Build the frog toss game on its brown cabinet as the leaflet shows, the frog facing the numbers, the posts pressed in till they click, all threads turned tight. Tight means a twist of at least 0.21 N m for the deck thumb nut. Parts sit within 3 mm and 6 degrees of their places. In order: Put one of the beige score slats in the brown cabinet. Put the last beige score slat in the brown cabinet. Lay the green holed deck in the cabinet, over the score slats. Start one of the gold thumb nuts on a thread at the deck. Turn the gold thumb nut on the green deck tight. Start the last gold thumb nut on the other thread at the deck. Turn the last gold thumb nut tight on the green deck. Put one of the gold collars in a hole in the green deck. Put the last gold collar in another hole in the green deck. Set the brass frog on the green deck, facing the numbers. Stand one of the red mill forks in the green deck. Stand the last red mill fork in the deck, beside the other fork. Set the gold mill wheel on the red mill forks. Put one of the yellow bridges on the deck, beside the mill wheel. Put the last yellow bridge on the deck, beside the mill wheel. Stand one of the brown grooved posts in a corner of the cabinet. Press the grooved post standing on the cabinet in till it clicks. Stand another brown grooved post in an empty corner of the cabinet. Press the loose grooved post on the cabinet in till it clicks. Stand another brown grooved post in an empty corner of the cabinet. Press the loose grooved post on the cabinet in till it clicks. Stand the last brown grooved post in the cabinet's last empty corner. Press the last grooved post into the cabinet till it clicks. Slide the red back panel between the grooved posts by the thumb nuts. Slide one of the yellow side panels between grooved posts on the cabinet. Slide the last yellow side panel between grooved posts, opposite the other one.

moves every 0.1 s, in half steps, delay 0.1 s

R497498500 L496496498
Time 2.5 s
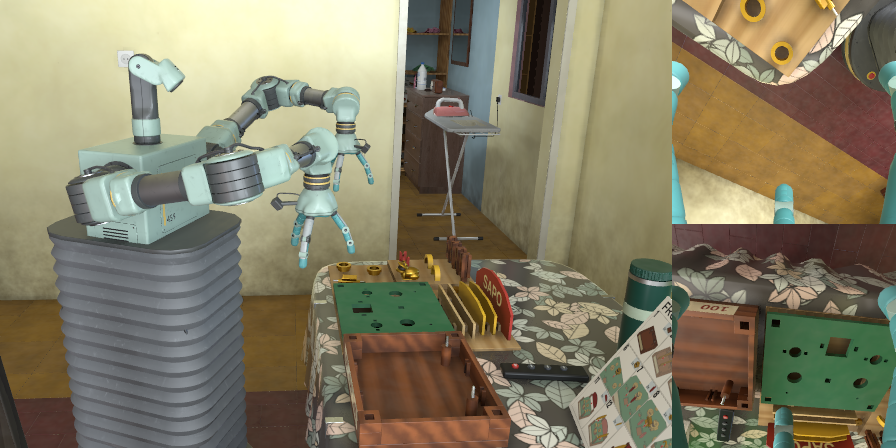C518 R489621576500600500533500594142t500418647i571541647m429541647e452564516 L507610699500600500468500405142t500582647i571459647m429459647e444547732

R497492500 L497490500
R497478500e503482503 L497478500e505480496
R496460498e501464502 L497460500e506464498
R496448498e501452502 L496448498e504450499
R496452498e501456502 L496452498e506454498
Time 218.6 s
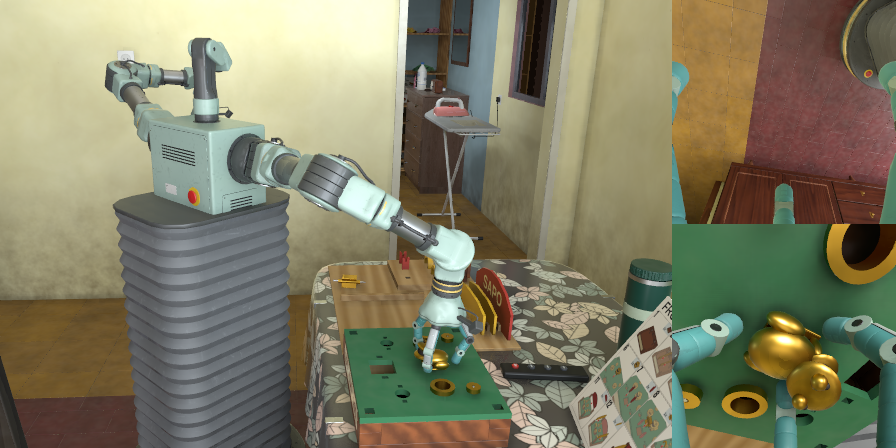C518 R552661526493600503401493492068t500456646i535522646m465522646e495568521 L382601786500600500573500432142t500582647i571459647m429459647e327538743

R497496500
R497494500
R497478500e493494498
R497456500e483486495
R499426508500496500500
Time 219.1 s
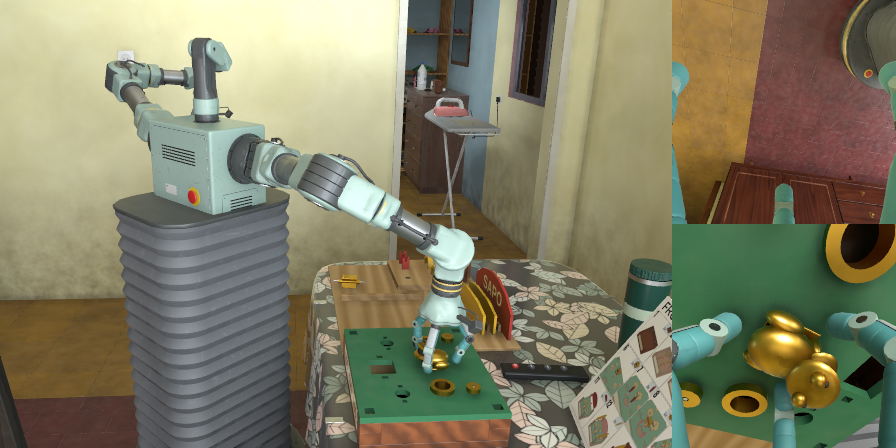C518 R552660526493600503401493492071t500456646i538522646m463522646e494567521 L382601786500600500573500432142t500582647i571459647m429459647e327538743

R499404527500492500500
R501412568499482498500
R503442616499468498500
R504476651499458498500e537494517
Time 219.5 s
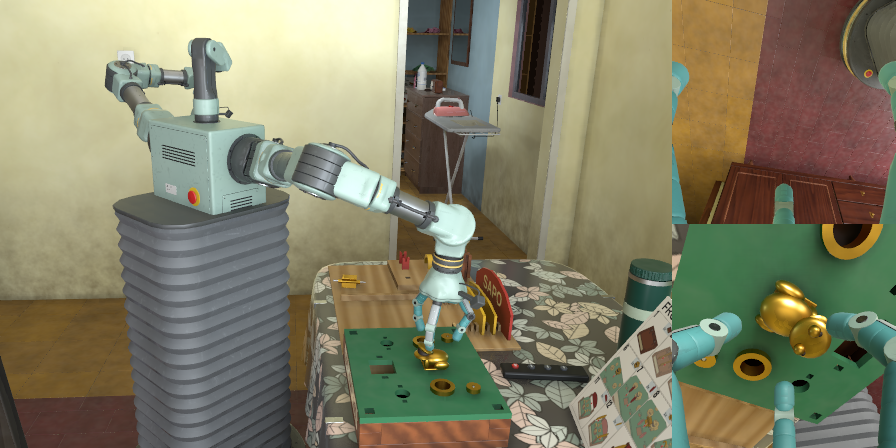C518 R552647530493600502401493489071t500456646i538522646m463522646e492561521 L382601786500600500573500432142t500582647i571459647m429459647e327538743

R503498670500454500500e552514520
R503508672500452497500
R503512672500452497500
R502514671502452496500
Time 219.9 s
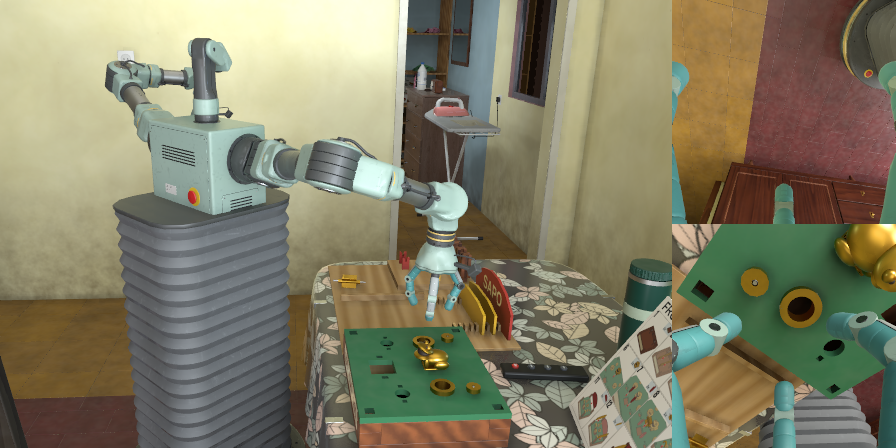C518 R553645556493600500407494465071t500456646i538522646m463522646e499561524 L382601786500600500573500432142t500582647i571459647m429459647e327538743

R502516671502452499500
R503516672502452499500
R503516672502454499500
R503516672503454497500
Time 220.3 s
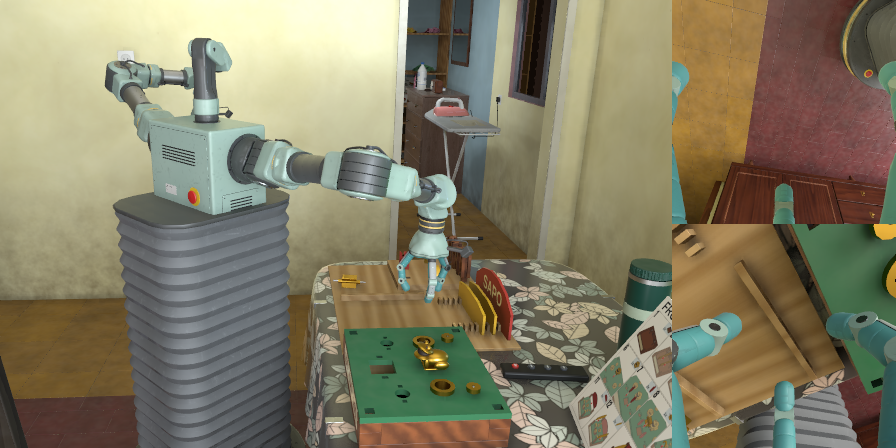C518 R553648585495600498420495440071t500456646i538522646m463522646e515567533 L382601786500600500573500432142t500582647i571459647m429459647e327538743

R503514672503454497500
R503514672503452497500
R503514672503452497500e591576635
R503514672503452497500
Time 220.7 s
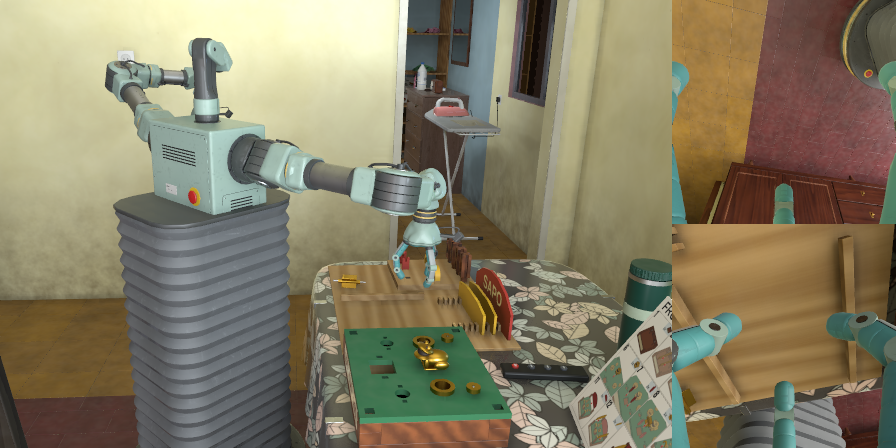C518 R554651614497600498439496421071t500456646i538522646m463522646e532580550 L382601786500600500573500432142t500582647i571459647m429459647e327538743

R504514671502452496500
R503514670502452496500
R502516671502452496500
R502516671503452497500
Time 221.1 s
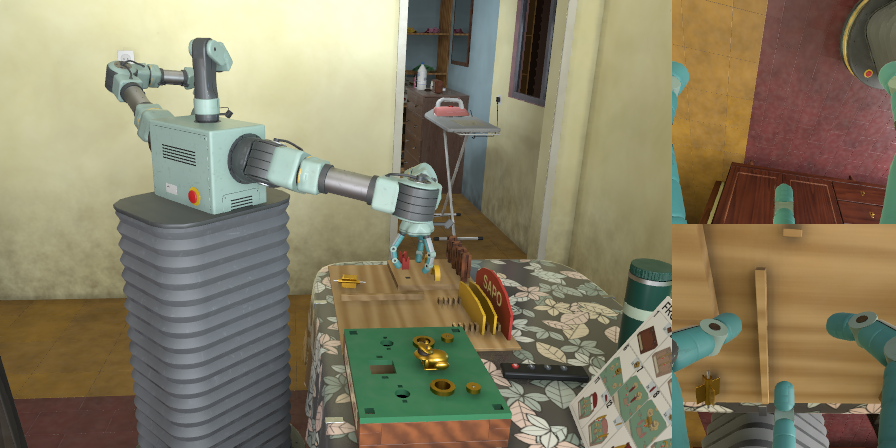C518 R555654642498600498463498407071t500456646i538522646m463522646e544590574 L382601786500600500573500432142t500582647i571459647m429459647e326538743

R503518670503452497500
R504520664503454497500
R503526657503456497500
R502530632503464497500
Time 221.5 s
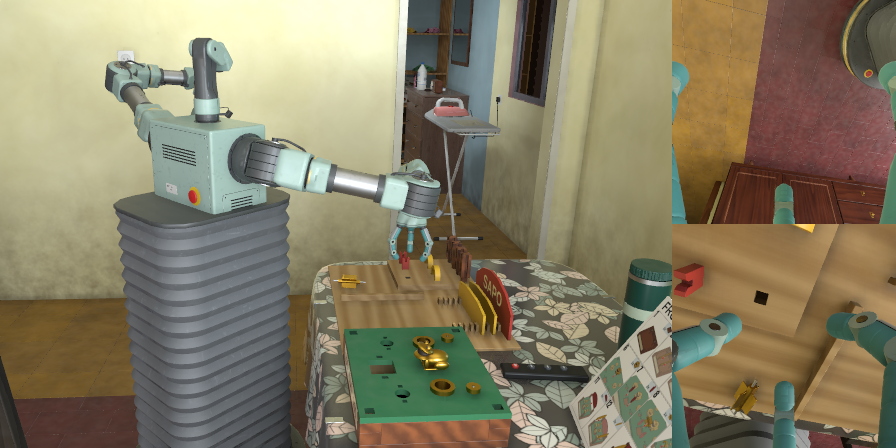C518 R555658674499600499492499400071t500456646i538522646m463522646e548595607 L382601786500600500573500432142t500582647i571459647m429459647e326538743

R501534600502472499500
R501528558502484499500
R501516527502492499500
hold
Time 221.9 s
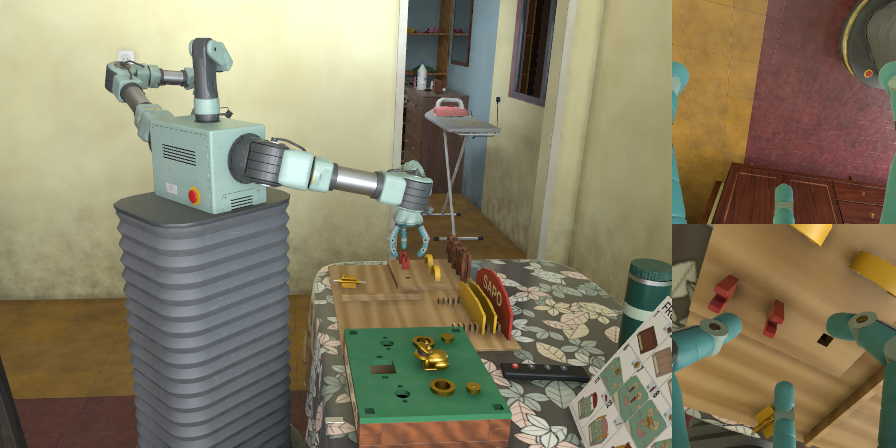C518 R555663691500600499508499400071t500456646i538522646m463522646e546598621 L382601787500600500573500432142t500582647i571459647m429459647e326539743

hold
hold
hold
hold
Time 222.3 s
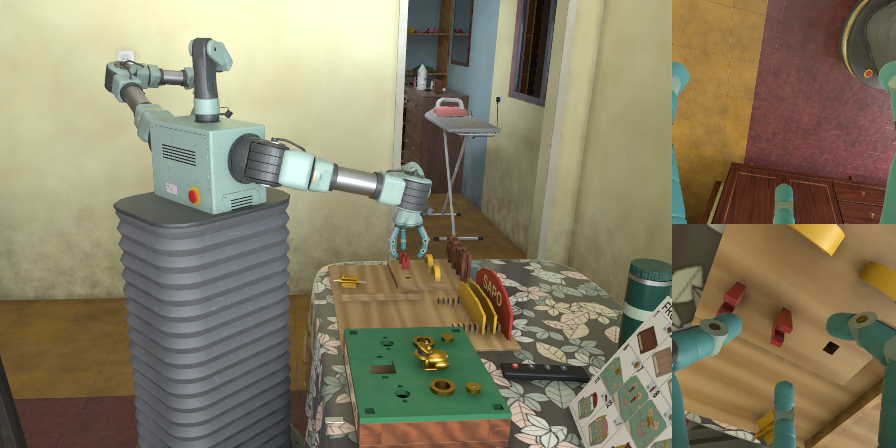C518 R555664691500600500508500400071t500456646i538522646m463522646e546598621 L382601786500600500573500432142t500582647i571459647m429459647e326539743

hold
hold
R502496496
hold
hold
R500498497
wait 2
R499508496t500505500i495497500m505497500
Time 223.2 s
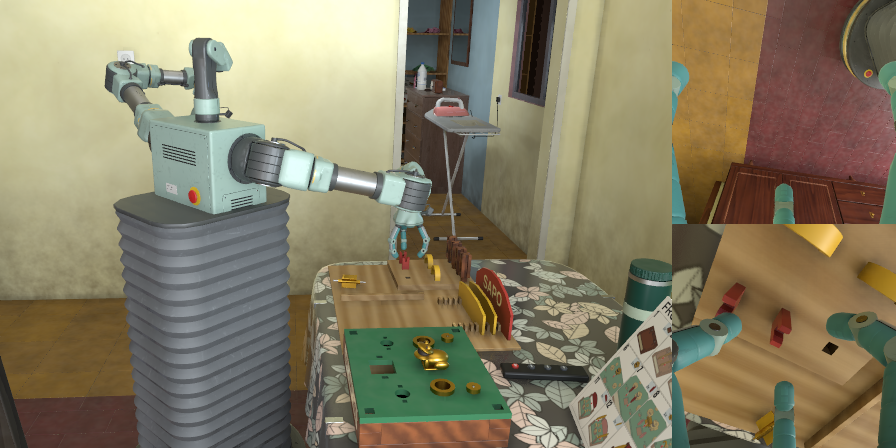C518 R556663691500600500508500400071t500456646i538522646m463522646e546598621 L382601786500600500573500432142t500582647i571459647m429459647e326538743

R498518494t500511500i490494500m510494500
R498528494t500511500i490494500
R499532496t500511500i490494500m510494500
R500530497t500511500i490494500m510494500
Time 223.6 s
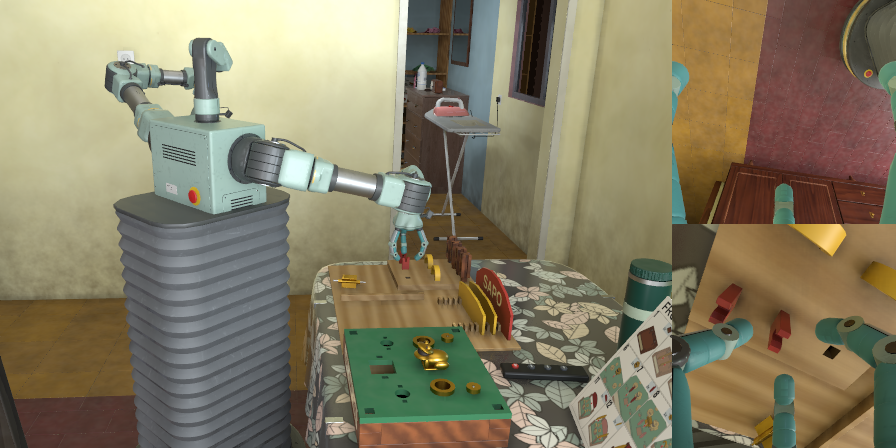C518 R555667691500600500508500400051t500466646i529517646m471517646e546599621 L382601786500600500573500432142t500582647i571459647m429459647e326538743

R500524497500502500500t500511500i490494500m510494500
R499514498t500501500i497498499m503498499
Rt500505498i492495497m507496497
Rt500499500i499499500m501500500
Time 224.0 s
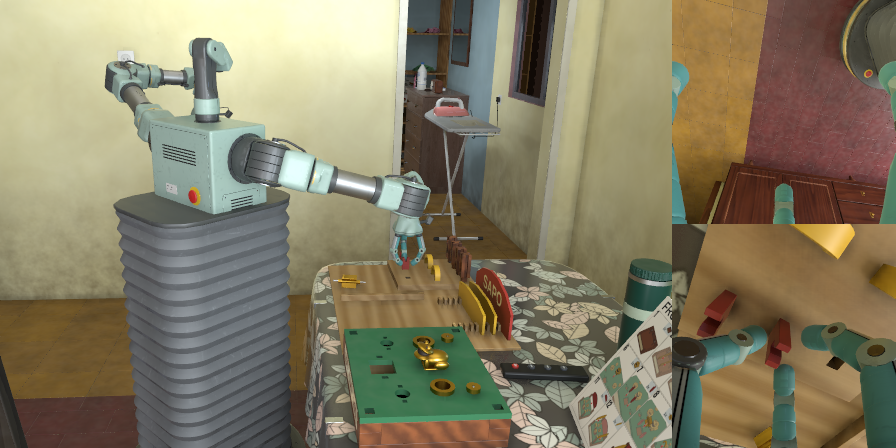C518 R556671691500600500507500400032t500475646i520512646m480512646e545602621 L382601786500600500573500432142t500582647i571459647m429459647e326538743

Rt500505499i495497499m505497499
Rt500507498i492495497m508495497
Rt500500501i500500501m500500501
Rt500499501i500500501m500500501
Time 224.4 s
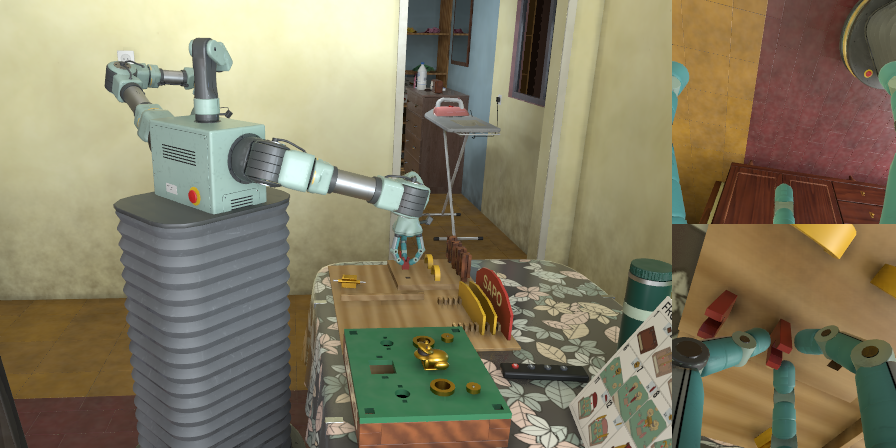C518 R555671691500600500507500400017t500481644i513508644m487508644e545602621 L382601786500600500573500432142t500582647i571459647m429459647e326538743

Rt500503499i495497498m504497498
Rt500503501i498499501m502499501
hold
Rt500501502i500500503
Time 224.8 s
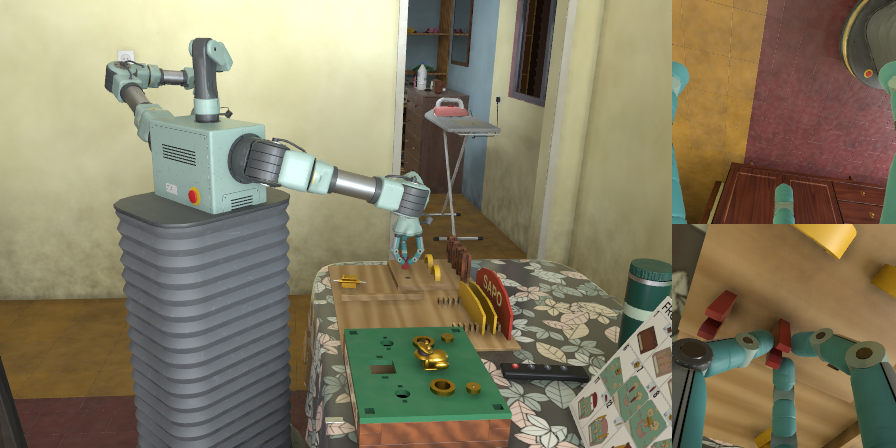C518 R555671691500600500507500400015t500482645i512507645m487507645e545602621 L382601786500600500573500432142t500582647i571459647m429459647e326538743

Rt500504500i498499501m502499501
Rt500505500i496498500
Rt500501500i496497500m504498501
Rt500503499i496497498m503498498
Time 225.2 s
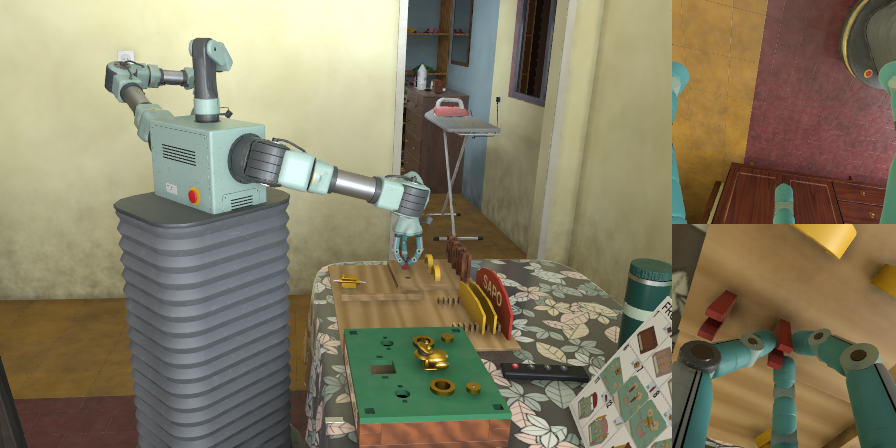C518 R555671691500600500507500400013t500484647i511507647m488508647e545602621 L382601786500600500573500432142t500582647i571459647m429459647e326538743

Rt500509495i489493493m511493493
Rt500516492i483489488m517489488
Rt500517491i484489489m516489489
R500492497t500518491i487489491m512490492
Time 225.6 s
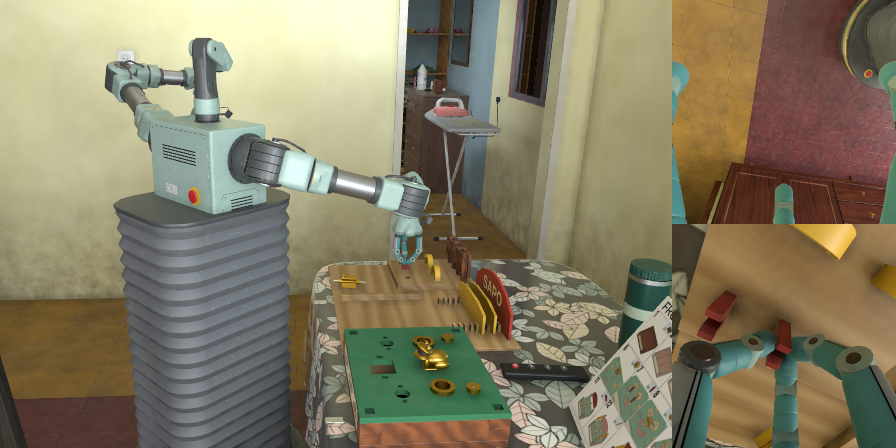C518 R556671691500600500507500400005t500485646i506505644m494506644e545602621 L382601786500600500573500432142t500582647i571459647m429459647e326538743

R500472497t500513494i494492495m505493496
R498452488
R492438455m505492496
R483436416i494491495
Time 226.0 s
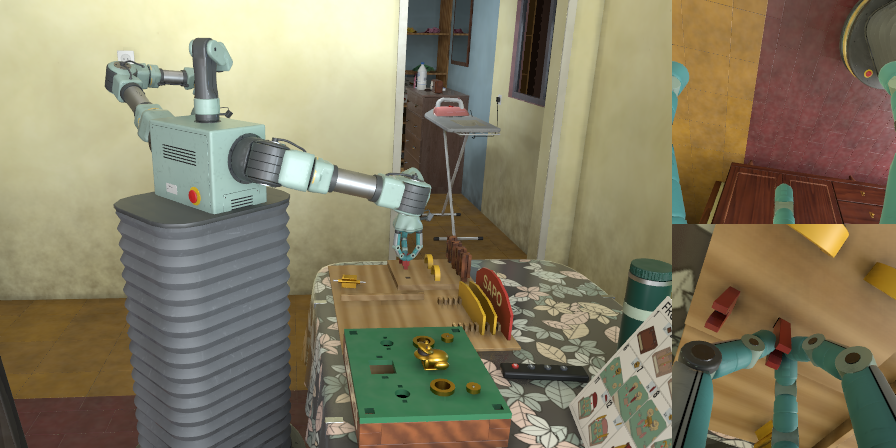C518 R555665689500600500507500400005t500485647i506505645m493506644e547599619 L382601787500600500573500432142t500582647i571459647m429459647e326538743

R479448375t500515492i493490494m507490494
R473462349t500517491i491489492m508489493
R472474338t500518490i489487491m510488492
R468480333i490487491
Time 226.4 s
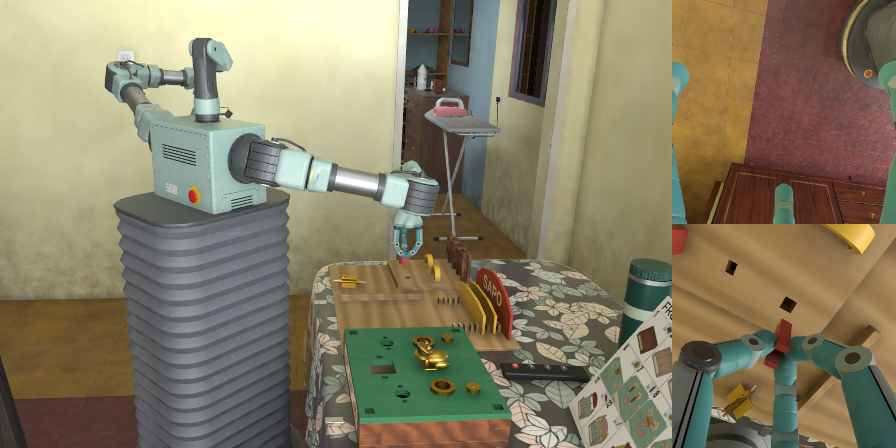C518 R552659671501600500507500400005t500485647i506505645m493505644e549595603 L382601786500600500573500432142t500582647i571459647m429459647e326539743

R468484333m509487492
R468486333
R470486332
R470486332
